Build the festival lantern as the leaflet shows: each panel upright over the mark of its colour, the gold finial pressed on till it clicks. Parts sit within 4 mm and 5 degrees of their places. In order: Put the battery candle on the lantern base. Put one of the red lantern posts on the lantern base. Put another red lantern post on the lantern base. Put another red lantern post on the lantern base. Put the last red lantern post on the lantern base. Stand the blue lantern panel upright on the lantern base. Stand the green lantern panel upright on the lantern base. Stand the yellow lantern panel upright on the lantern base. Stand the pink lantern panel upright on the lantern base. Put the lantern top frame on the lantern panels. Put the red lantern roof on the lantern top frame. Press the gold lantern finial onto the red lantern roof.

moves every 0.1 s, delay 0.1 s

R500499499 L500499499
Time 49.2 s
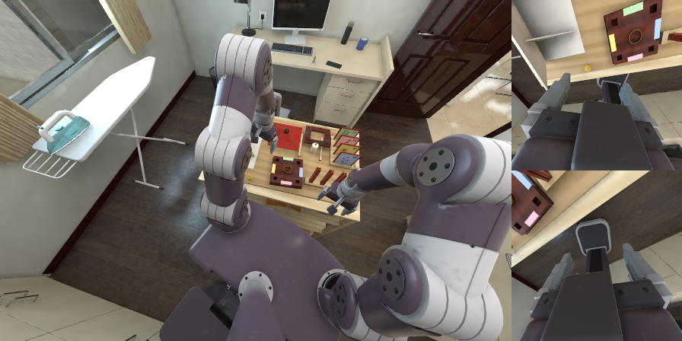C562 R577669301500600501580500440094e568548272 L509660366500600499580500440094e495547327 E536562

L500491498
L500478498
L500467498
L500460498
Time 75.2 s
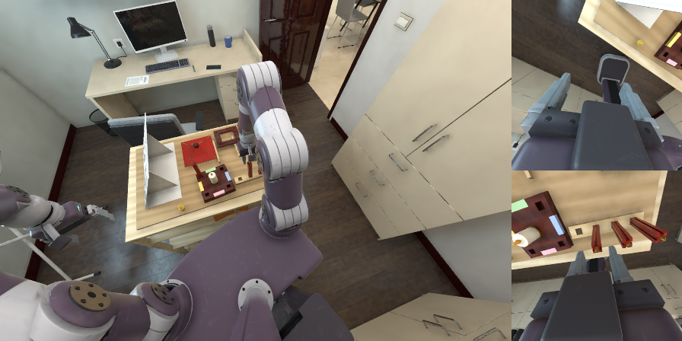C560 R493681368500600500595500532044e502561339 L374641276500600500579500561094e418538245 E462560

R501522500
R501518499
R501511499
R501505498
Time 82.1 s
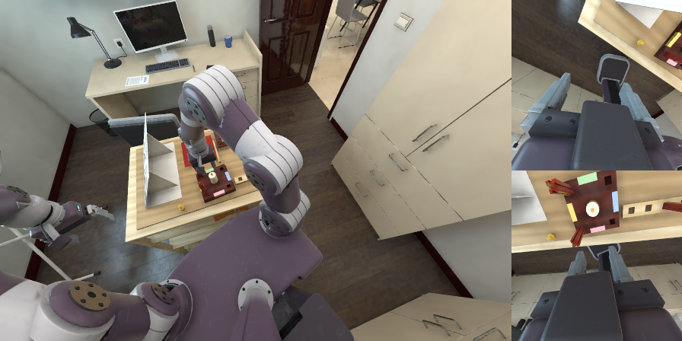C560 R453663347499600499593501537044e485551317 L374641276500600500579500561094e418539245 E462560

R553506524500501499500
R552506524500501499500
R551506524
R552506524501502499500
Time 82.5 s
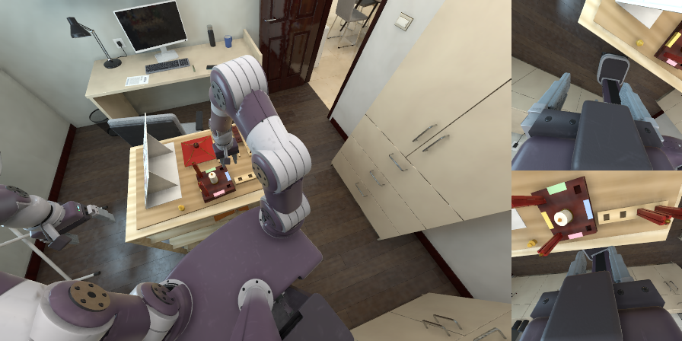C560 R475666357499600499593501536044e495551324 L374641276500600500579500561094e418538245 E462560

R553506524
R553506524
R549509523501501499500
R545513521
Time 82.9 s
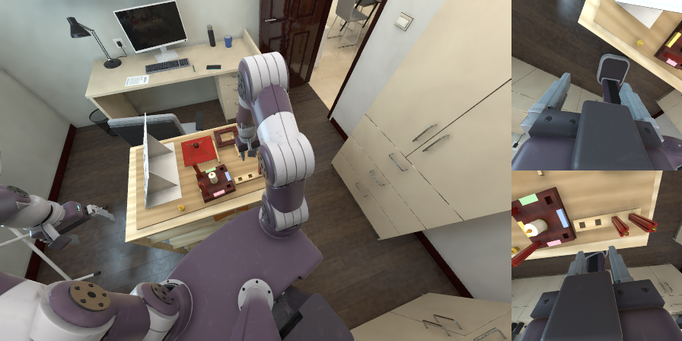C560 R497669368499600500594501534044e507553332 L374641276500600500579500561094e418539245 E462560

R535517515500501499500
R521519509500501499500
R509515503
R503508500
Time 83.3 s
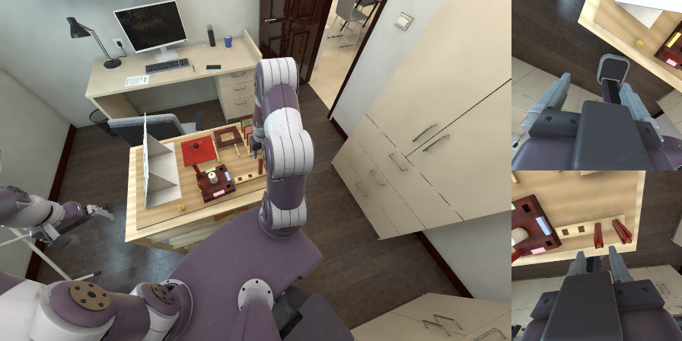C560 R507676372499600499594501533044e511558338 L374641276500600499579500561094e417538245 E462560

R502503499
hold
hold
R500499499
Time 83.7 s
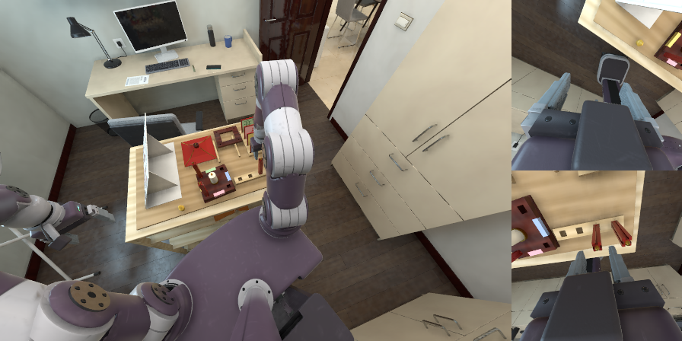C560 R507677373500600500594500533044e512559339 L374641276500600499579500561094e418538245 E462560

hold
hold
hold
R500499498
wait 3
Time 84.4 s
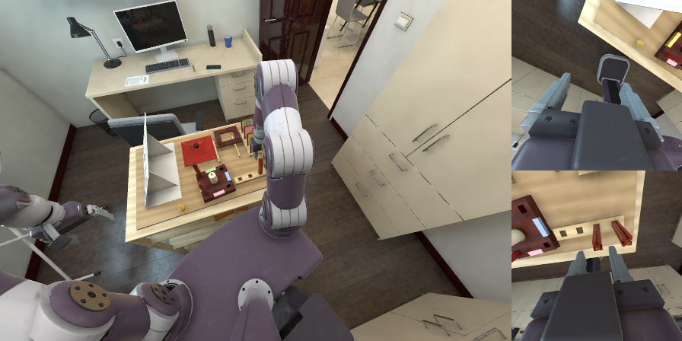C560 R507677372500600500594500533044e512559339 L374641276500600499579500561094e418538245 E462560

R501509500501502500500
R501519500501504500500
R501524500500503500500
R501523500
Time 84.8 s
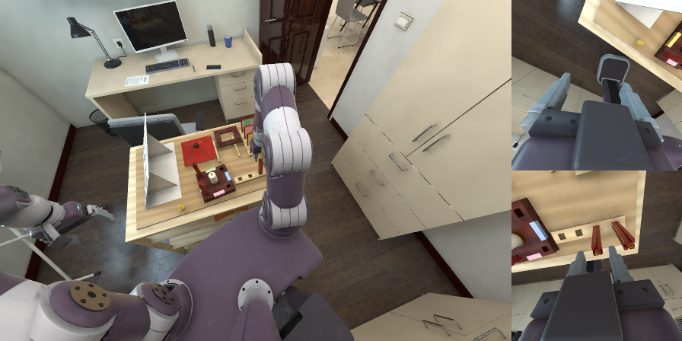C560 R507684373500600500595500530044e511564342 L374641276500600499579500561094e418539245 E462560

R501518499
R501511499
R500505498
hold
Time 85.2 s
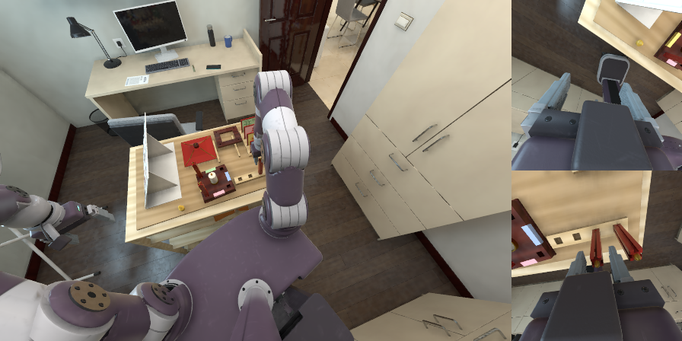C560 R507690373500600500595500530044e511569345 L374641276500600499579500561094e418538245 E462560

R500499499
R501499499500501500465
hold
hold
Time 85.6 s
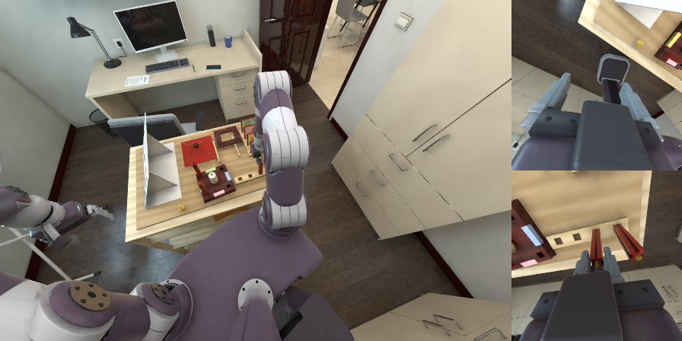C560 R507690373500600500596500529019e511569345 L374641276500600499579500561094e418538245 E462560

R500499499
R500497499
R500487499
R498477500
R484472500500498500500
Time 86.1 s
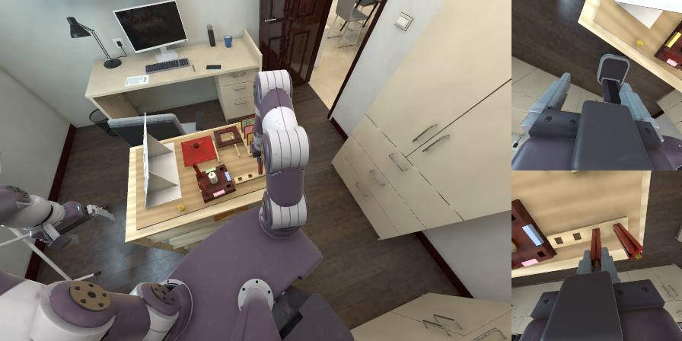C560 R507687373500600500596500529019e511565342 L374641276500600499579500561094e418538245 E462560

R468472502500497500500
R455478502500497500500
R447486503500497501500
R443491504500497501500
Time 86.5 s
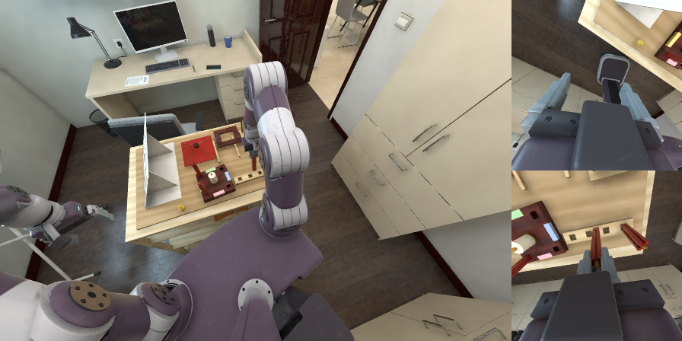C560 R492676374501600500595499532019e501560338 L374641276500600499579500561094e417539245 E462560

R444494504500497501500
R444496504500496501500
R444498503500496501500
R447502503500497502500
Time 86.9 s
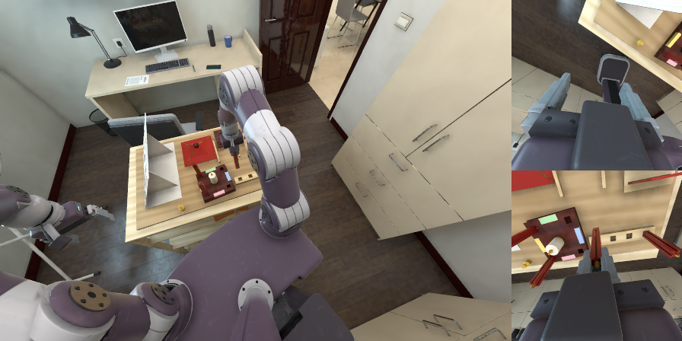C560 R468674376501600500593499537019e488564337 L374641276500600499579500561094e418538245 E462560

R452506503501497502500
R467511502
R483513501500499501500
R494511500
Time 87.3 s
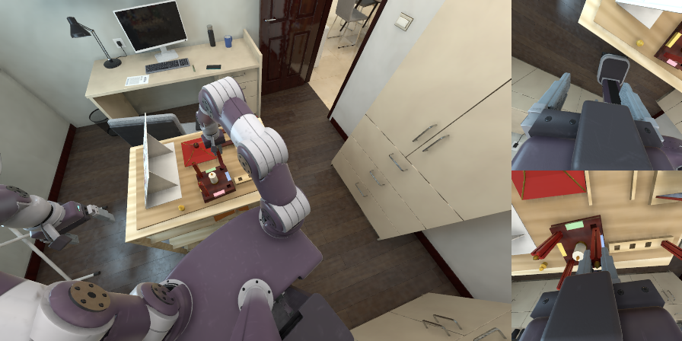C560 R451678377500600500592500540019e480572338 L374641276500600499579500561094e418538245 E462560

R499506499
R501503499
hold
hold
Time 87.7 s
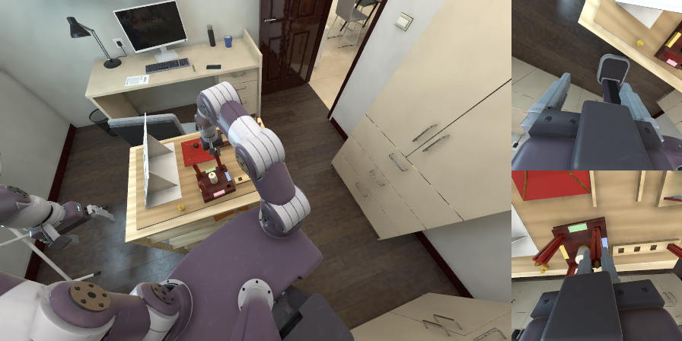C560 R450680377499600500591501540019e479573338 L374641276500600499579500561094e418538245 E462560

hold
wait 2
R502499499
hold
hold
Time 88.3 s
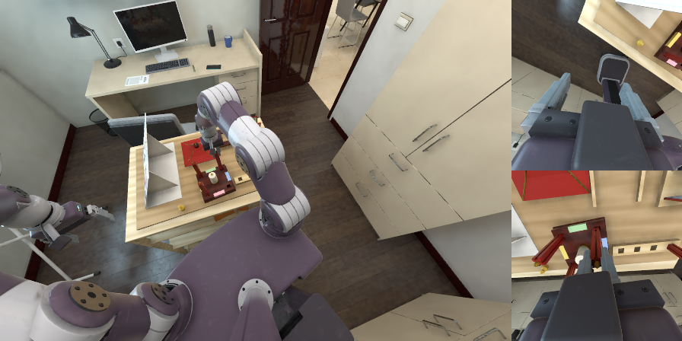C560 R450681377499600500591501540019e479573338 L374641276500600499579500561094e418538245 E462560

hold
R501500500
R503502501
R504503501500501500500
R502504500
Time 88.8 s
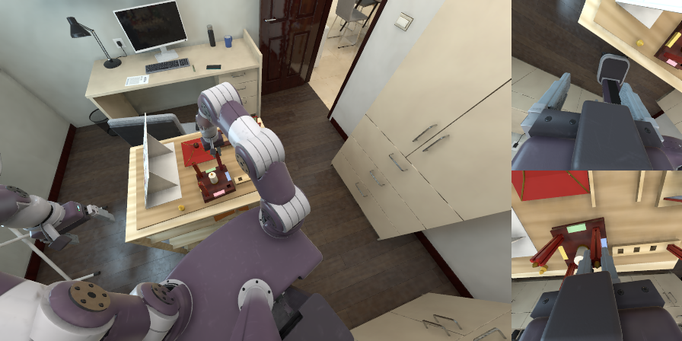C560 R451682378499600500592501540019e479574339 L374641276500600499579500561094e418538245 E462560

R501505499
R501505499
R501505499
R501505499
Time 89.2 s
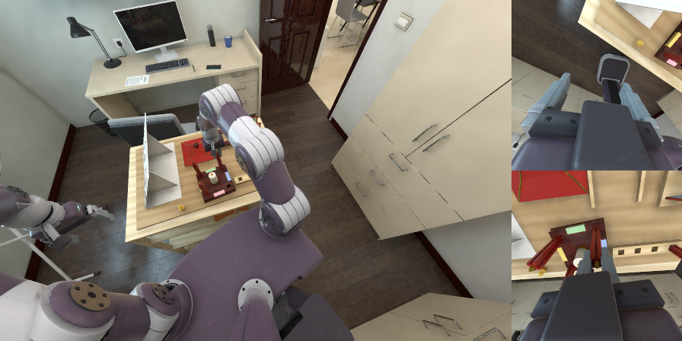C560 R451684378499600500592501540019e479576339 L374641276500600499579500561094e418538245 E462560

R501505499
R501504500
R501504500
R501504499
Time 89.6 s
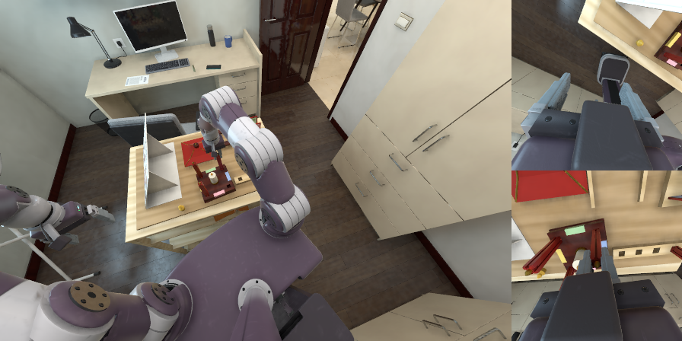C560 R451687378499600500592501540019e478577340 L374641276500600499579500561094e418538245 E462560

R501505499
R501504499
hold
hold
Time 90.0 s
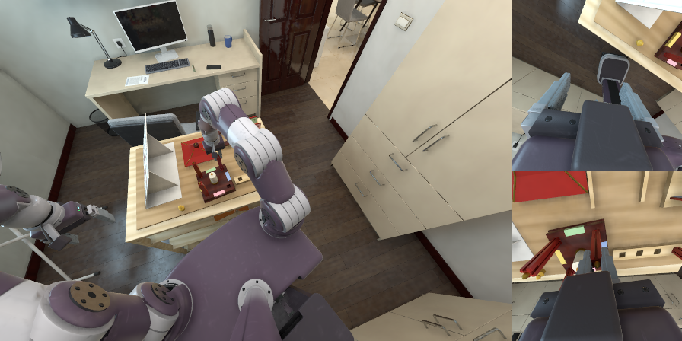C560 R450688378499600500592501540019e478578341 L374641276500600500579500561094e418538245 E462560

hold
R501499500
hold
hold
hold
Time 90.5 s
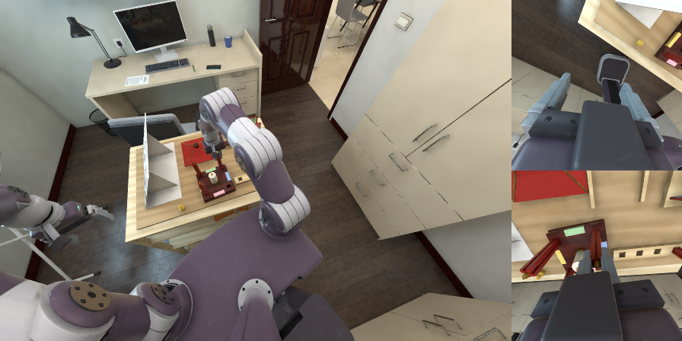C560 R450688378499600500592501540019e478578340 L374641276500600499579500561094e418538245 E462560

R501500499501500500521
hold
R501499500500500500500
hold
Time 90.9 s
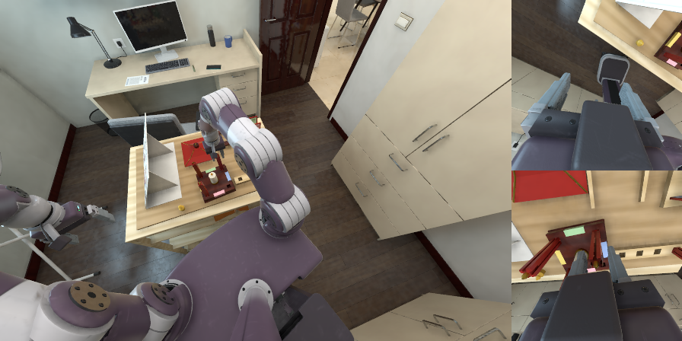C560 R450688378499600500592501540040e478578340 L374641276500600499579500561094e418538245 E462560

R501497499
R501487499
R501475499
R501461499
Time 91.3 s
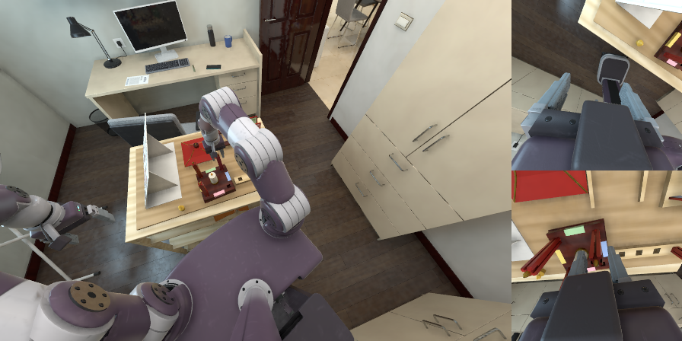C560 R451684378499600500592501540040e479574339 L374641276500600499579500561094e418538245 E462560

R504452499500501500504
R513451499
R524457499
R537469500499501499500
